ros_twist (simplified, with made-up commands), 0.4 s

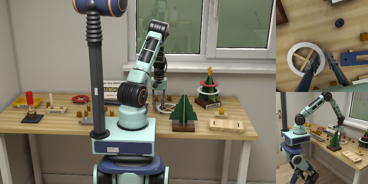R 533 -112 826, 0 1 -100, 0 100 1, 33. Base. Camera -1332 -130 1658, 93 7 -37, 7 -100 -1

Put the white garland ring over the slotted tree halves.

twist: {linear: {x: 0.000, y: 0.000, z: -0.001}, angular: {x: 0.00, y: 0.00, z: 0.00}}
gripper: {position: 0.010}
cmd_vel: {linear: {x: 0.000, y: 0.000}, angular: {z: 0.000}}
